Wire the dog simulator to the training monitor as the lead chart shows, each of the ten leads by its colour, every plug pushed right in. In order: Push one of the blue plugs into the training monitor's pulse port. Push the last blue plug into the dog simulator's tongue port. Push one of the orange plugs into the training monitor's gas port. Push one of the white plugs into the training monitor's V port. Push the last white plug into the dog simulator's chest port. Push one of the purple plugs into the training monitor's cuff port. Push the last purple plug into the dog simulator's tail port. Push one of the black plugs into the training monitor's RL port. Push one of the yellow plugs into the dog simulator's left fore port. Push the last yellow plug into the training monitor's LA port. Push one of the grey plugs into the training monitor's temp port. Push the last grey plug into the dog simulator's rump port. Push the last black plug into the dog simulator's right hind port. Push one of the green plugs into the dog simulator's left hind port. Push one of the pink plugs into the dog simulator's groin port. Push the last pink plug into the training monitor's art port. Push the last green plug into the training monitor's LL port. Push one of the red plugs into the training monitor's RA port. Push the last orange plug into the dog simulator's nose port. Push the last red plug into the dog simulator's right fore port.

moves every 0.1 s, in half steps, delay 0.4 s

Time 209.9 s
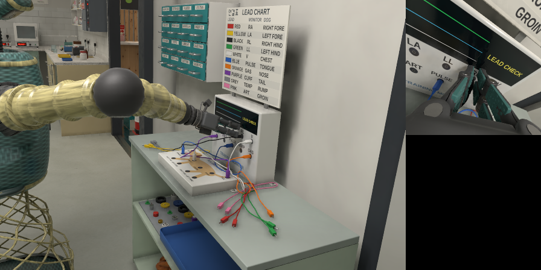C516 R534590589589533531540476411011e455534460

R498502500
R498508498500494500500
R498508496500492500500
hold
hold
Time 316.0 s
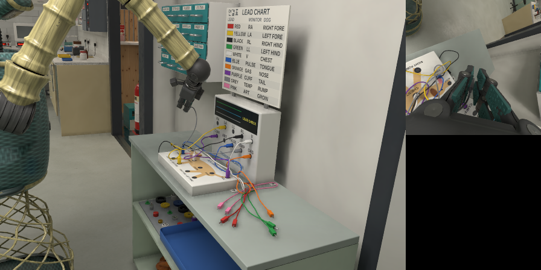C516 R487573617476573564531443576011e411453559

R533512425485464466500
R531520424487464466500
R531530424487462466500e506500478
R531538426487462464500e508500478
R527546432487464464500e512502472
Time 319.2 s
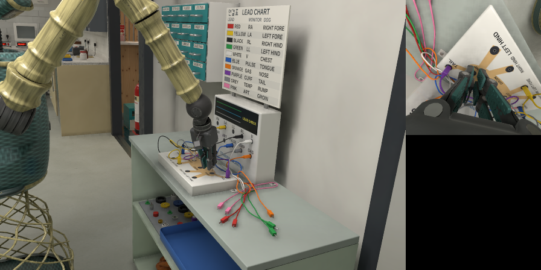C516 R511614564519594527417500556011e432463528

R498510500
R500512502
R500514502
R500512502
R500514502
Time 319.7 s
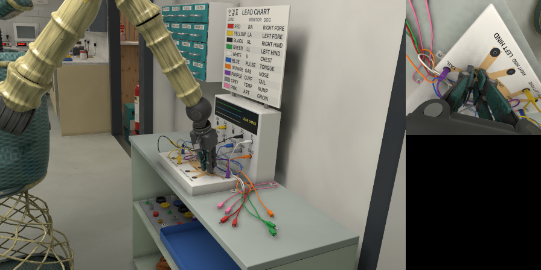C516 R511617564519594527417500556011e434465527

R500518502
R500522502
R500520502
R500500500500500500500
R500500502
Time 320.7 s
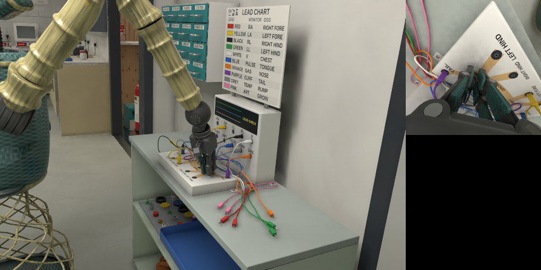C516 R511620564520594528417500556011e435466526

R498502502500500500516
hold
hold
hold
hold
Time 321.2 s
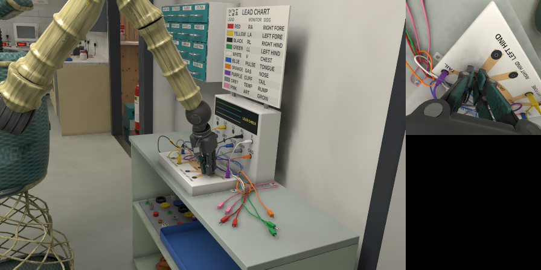C516 R511620564519594528418500557011e435466526

hold
R500498500
hold
hold
R500492500
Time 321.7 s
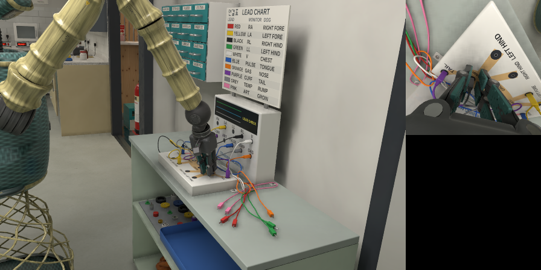C516 R511620564519594528418500557027e435466526

R500486500
R500488500
hold
hold
hold
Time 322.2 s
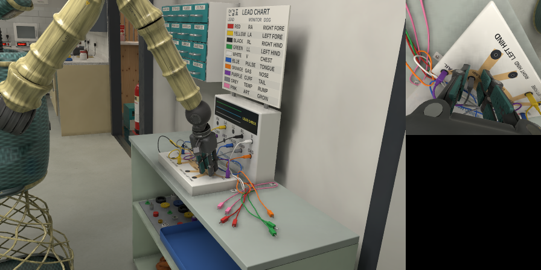C516 R511619564519594528418500557027e435466526

R496478498
R494456496
R492430492
R488416492
R480408500
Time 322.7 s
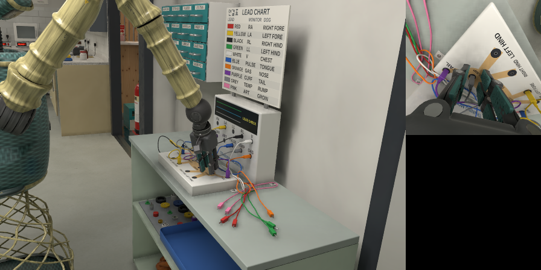C516 R511618564519594528418500557027e434465526

R470408514500502502500e420450531
R455432537502516502500
R447464555506532502500
R453488555510542502500
R463498545514546502500
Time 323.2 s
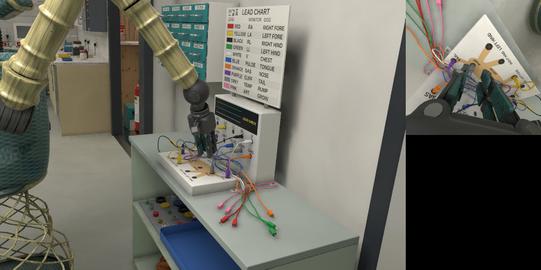C516 R507596563519594528418500557027e414452529

R467502541516546504500
R467502541516546504500
R469502544516546504500
R469502546516546504500
R471502544516546504500
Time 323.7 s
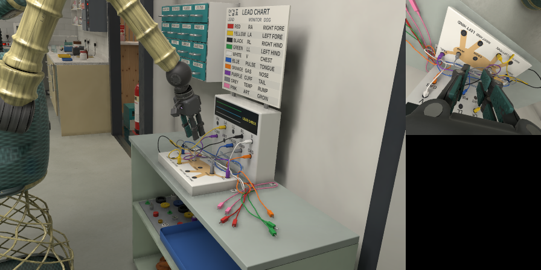C516 R496589575526592527438494578027e403446540

R471502544518546504500
R473504544520544504500
R475506544520544506500
R475504544520544506500
R475502546520544504500
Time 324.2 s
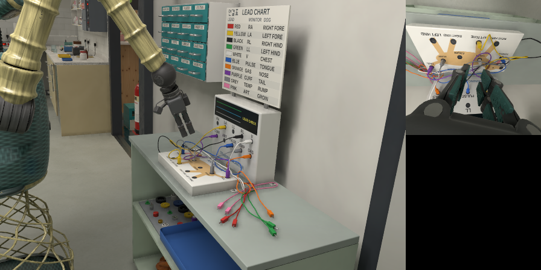C516 R488590587535590527479479596027e395444550

R475502544522544504500
R477504542522544506500
R479506544524544506500e539508451
R479506546524542506500e565516419
R481504540524542506500e569520425
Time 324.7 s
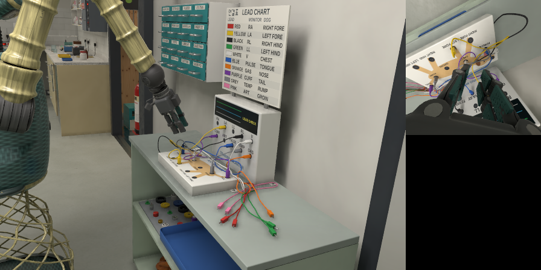C516 R480591600544586526526460588027e392444553

R481502540524542504500e563522443
R479502544524542504500
R479504544526542506500
R481504540526540504500
R481504538528540504500
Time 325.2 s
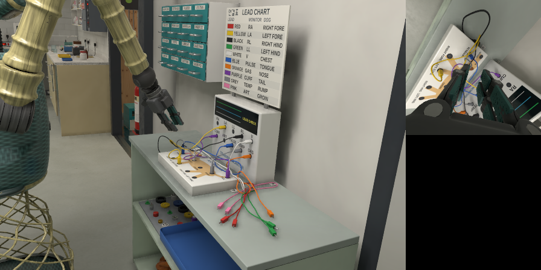C516 R475592612550583525561446558027e406448539

R479506538528540504500
R479506538528540504500
R479508536528540504500
R479508534528540504504
R478508532530540504500
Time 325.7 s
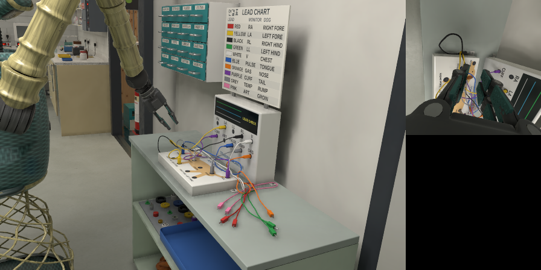C516 R470593622555580524578441520027e416452537

R476512530530540504505
R474514526530538502500
R474514522532538502504
R472518516532538502500
R472522508532538502505
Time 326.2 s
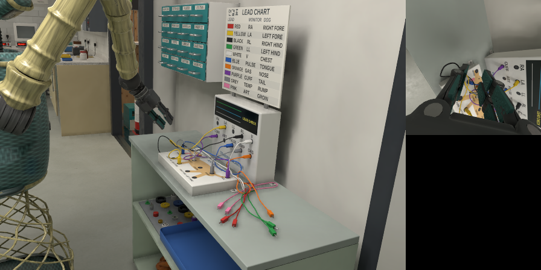C516 R463595632561576522578447467034e426459544

R470526500532536502500
R472528490532536500504
R474530482534536501500
R474532482534536501500
R476540480534534501500
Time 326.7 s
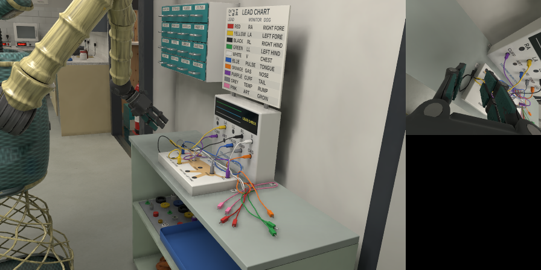C516 R456600636567571520559465427045e435467552

R482546482530530500500
R498546490520520500500
R512542500510510498500
R514528502504504498500
R510512502
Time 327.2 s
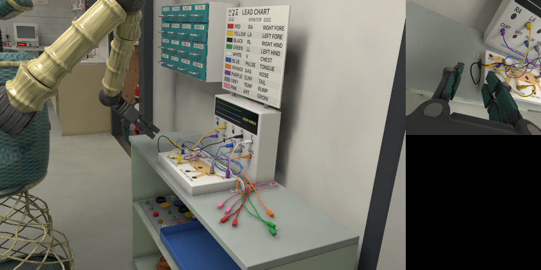C516 R449610631573566519531493405049e446479558

R506502500
hold
hold
hold
hold
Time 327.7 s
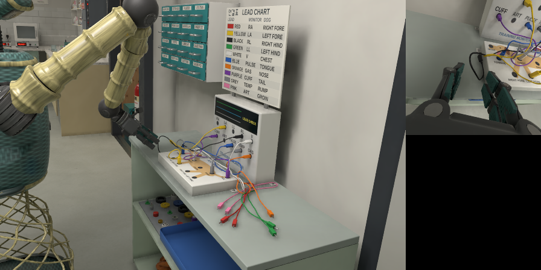C516 R451617631575564518523500403049e451485562

R508504502500500500494
R516510502
R520512500
R520512500
R520510502
R518510502e504504498
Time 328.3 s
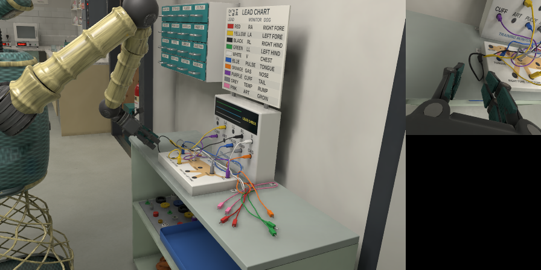C516 R453618631575564518524500403043e451486561

R510506500e502502500
Re502498498
hold
R500500500500500500460
R500500500500500500460
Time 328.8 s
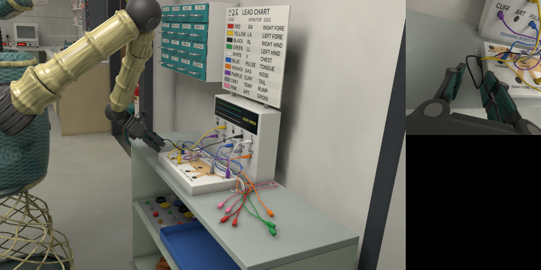C516 R458621632575564518524500403043e453488561

R500500500500500500460
hold
hold
hold
hold
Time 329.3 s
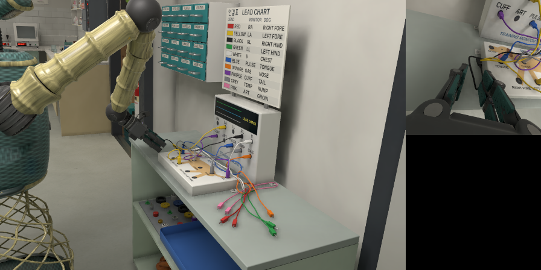C516 R458621632575564518524500403009e453488560

hold
R504486506
R512472512500498500500
R518454516
R522442522500496500500
R528434532500494500500e471458464
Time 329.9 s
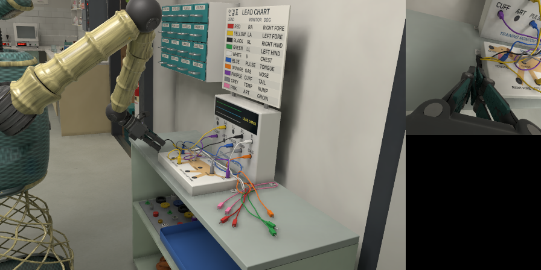C516 R458621632575564518524500403002e453488560

R531436538502494502500e472464470
R537446547502494502500e482476480
R541456553500492500500
R541466557500490498500
R537472553500490500500
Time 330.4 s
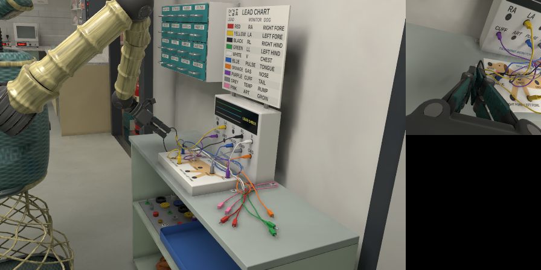C516 R465605639573564521528500404002e447478551

R527480538
R518486526502496500500
R508494514
R502498504500498498500
hold
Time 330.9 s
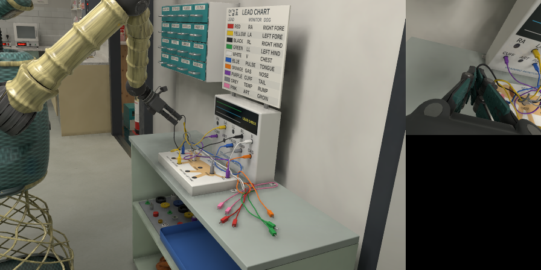C516 R475596652572565526534500406002e445476551

hold
hold
hold
R504498502500496500500
R508496508502490498500
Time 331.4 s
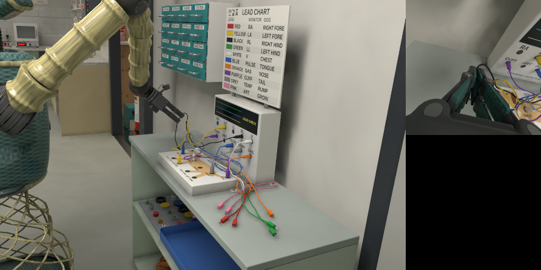C516 R477595655572564527536500407002e445477552

R514494514502482496500
R518492518502478496500
R518490520504474496500
R518488520504472494500
R520490518504472494500
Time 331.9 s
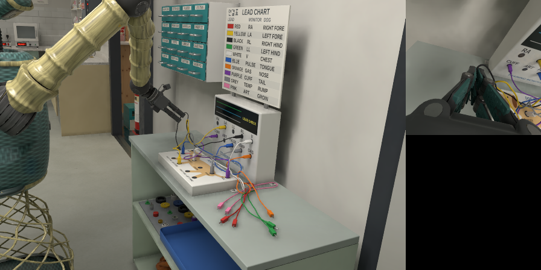C516 R478595656571563531540500409002e446477550

R516496516504472496500
R506508510502474496500
R496518500502476498500
R484528492502478500500
R474540486502480500500e526536468
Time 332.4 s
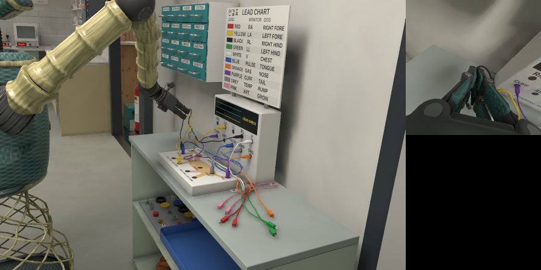C516 R483592661564559550562500421002e450481542

R470544482500484500500e526536474
R468544480498488500500e524536474
R468540478498490502500e520532480
R466540475e518528486
R464540475498496502500e514524492
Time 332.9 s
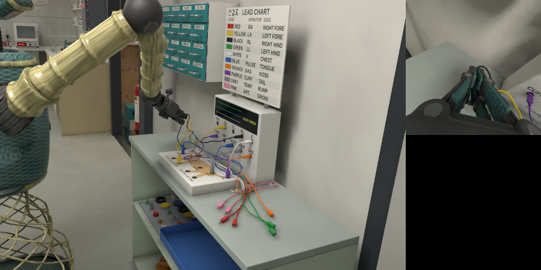C516 R480600660553557563577500436002e457489532

R464540475496498502500
R466538473
R466534473498500502500
R472528480498500502500
R480522486498500502500
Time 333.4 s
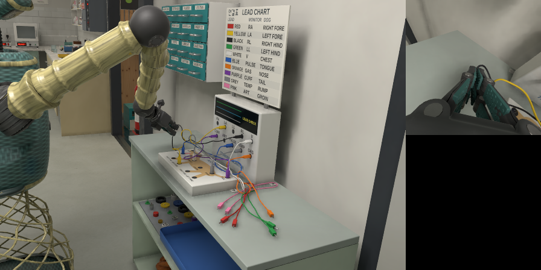C516 R471611653548559565581500441002e463498527

R488512494498500502500
hold
hold
hold
R500500500500500500527
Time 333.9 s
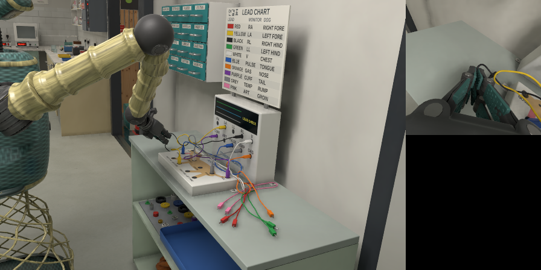C516 R463619647547561564581500441002e466503527

hold
hold
hold
hold
hold
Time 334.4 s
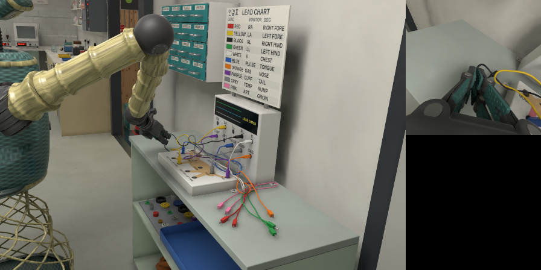C516 R463619647547561564581500441008e466503527

R496492496500500500520
R488482488
R488480486
R494490492
hold
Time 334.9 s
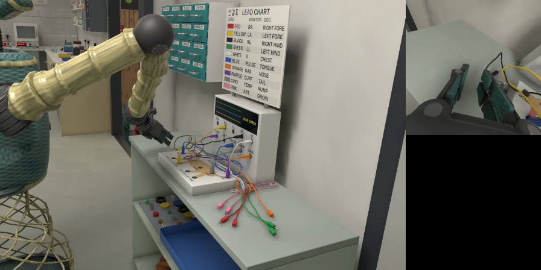C516 R463619647547562564581500441029e466503527

hold
hold
hold
R502500502500506498500
R504500502500512498500
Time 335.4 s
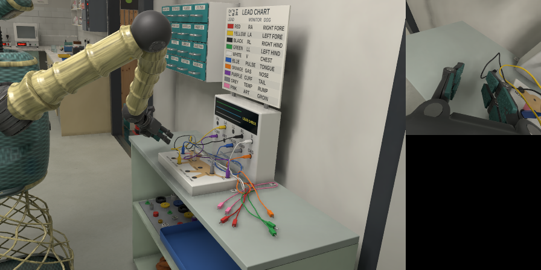C516 R462616645547562564581500441050e465501524

R506500502502516498500
R508502502502522496500e501500544
R510504504502528494500
R512504506502534494500
R512502504504534494500
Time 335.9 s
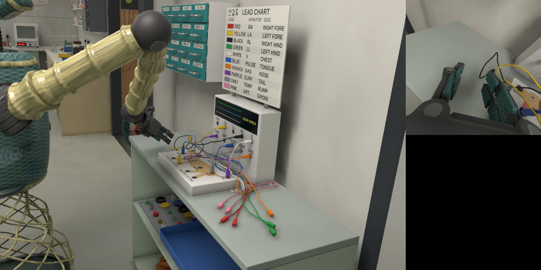C516 R462616645552560560576500435050e465501527

R512502504504534494500
R512502504504534492500
R512504506502534492500
R510504504502534494500
R512502504504534494500
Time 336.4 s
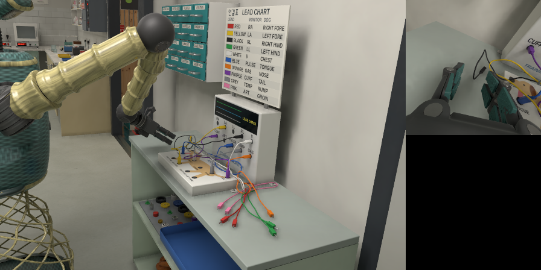C516 R465617646569557546556499417050e466502540

R522506506504532490500
R536508513504528486500e495520564
R548514517504518482500
R558514519504506480500
R550512515502500484500
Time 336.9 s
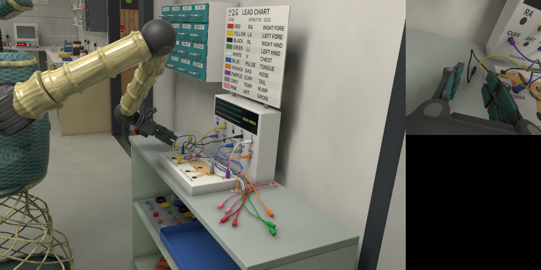C516 R470618647584550521524500403049e466508560

R532508510500500490500
R514504506500500494500
hold
R500500500
hold
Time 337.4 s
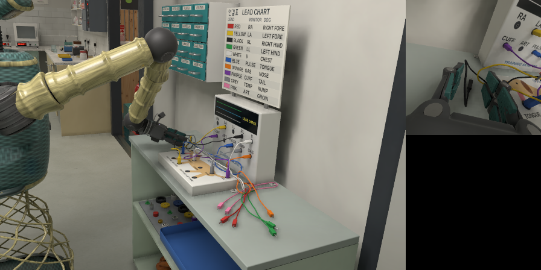C516 R483622651592537515516500401050e466513569

hold
R502500500500500500484
R504502500
R506506500
R506506500502500500500
R506506500
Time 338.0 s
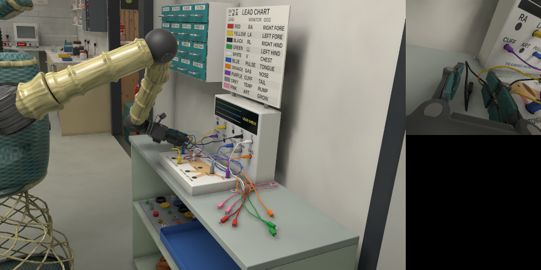C516 R483622651592536515516500401049e466513569

R506504498
R506506498500502500500
R502508500
R500510502
R500510500
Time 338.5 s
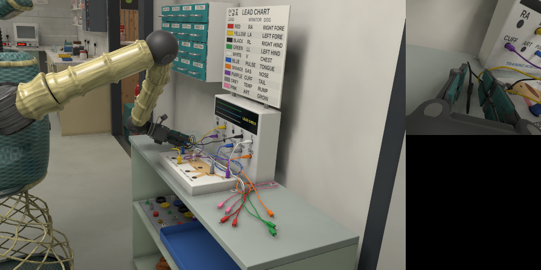C516 R485623651592536515516500401033e467515569

R500510500
R500510500
R500510500
R498510500
R498510500
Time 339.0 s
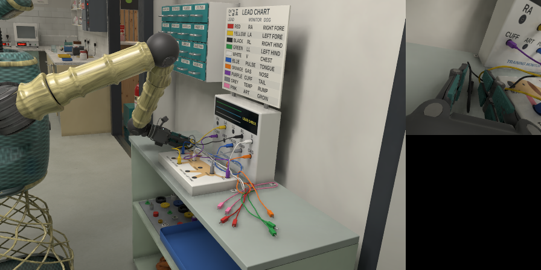C516 R486626651592536514515500401033e467517570

R500510500
R500510500
R500510500
R500500500
hold
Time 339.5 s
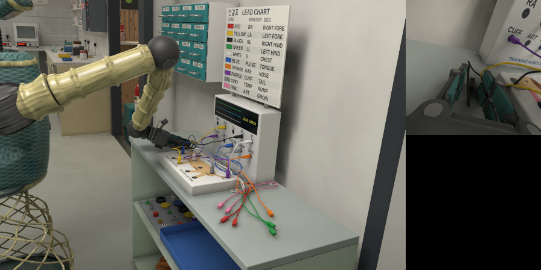C516 R486629651592536514515500401033e468519571

hold
hold
hold
hold
R500500500500500500490
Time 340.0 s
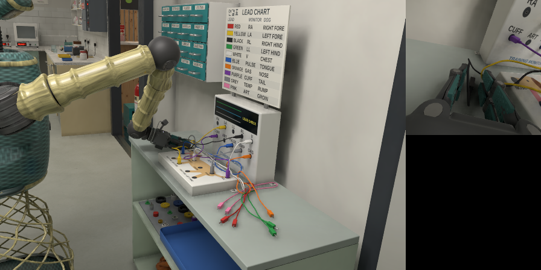C516 R486629651592536514515500401033e468520571

R500500500500500500490
R500500500500500500490
R500500502500500500477
hold
hold
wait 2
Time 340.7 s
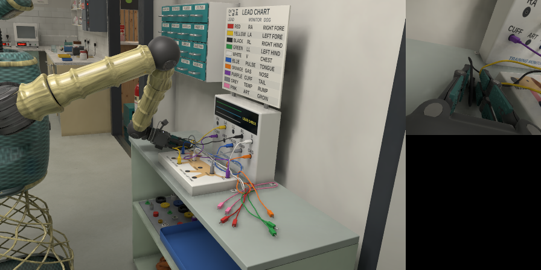C516 R486629651592536514515500401022e468520571

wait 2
R496478502
R494456502498496500500
R494438498492484496500
R494432492486472494500
R494438488480464492500e471420450
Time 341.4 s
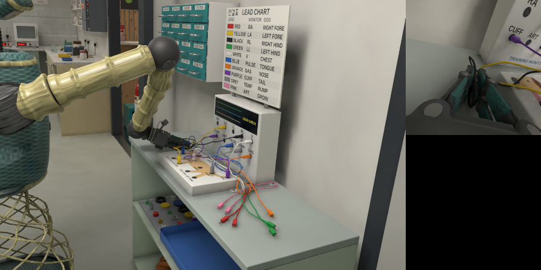C516 R486629651592536514515500401011e468518571

R496446484476458488500e469420446
R496454478474458488500e469428440
R498458474474458488500e467432433
R498458472472458488500e465434429
R498458470472460488500e461436425
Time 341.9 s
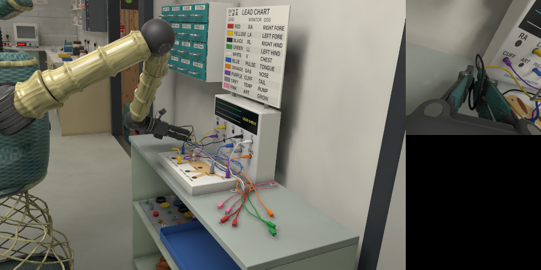C516 R484614650590534528534489406011e463504562

R499462466472460486500
R499466464470462486500
R501466462470462486500
R501466462470462486500
R503468460470462484500e449454433
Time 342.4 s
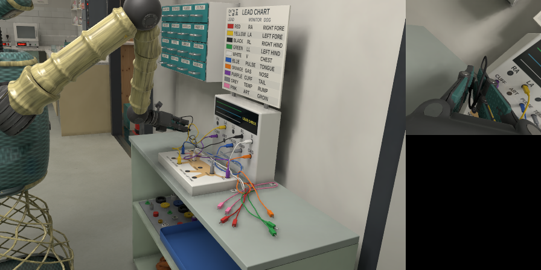C516 R483601642576534556566459436011e452482539

R503472458468464483500
R503474456468464483500
R503476456468464486500
R505476454468466484500
R505478454468466483500
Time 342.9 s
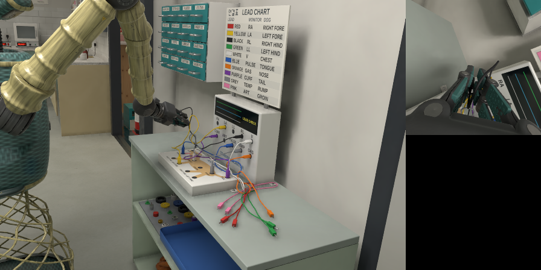C516 R483592631558542570573435478011e438469520

R503480454468466484500
R503482452466466483500
R505484450466466483500
R505486452466466481500
R503492450466466481500
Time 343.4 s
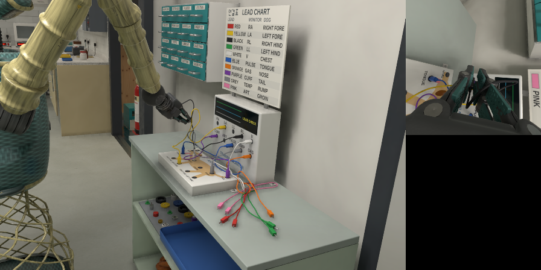C516 R484586619541555573561424524011e427464501

R503494450466466483500
R501498450466468483500
R501500450464468481500e486508470
R501504450464468481500e488506476
R501508450464468483500e488498490
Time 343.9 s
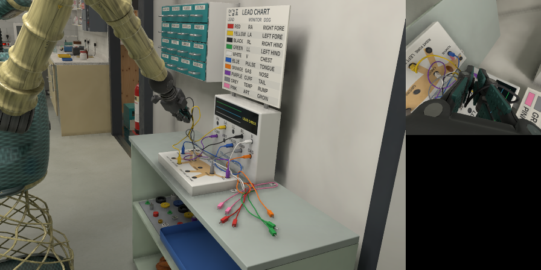C516 R485583606530570565536429560011e421465488

R499514452464468483500
R497518454464468483500
R497520454462468483500
R499522454462470483500
R499526454462470483500e485466550
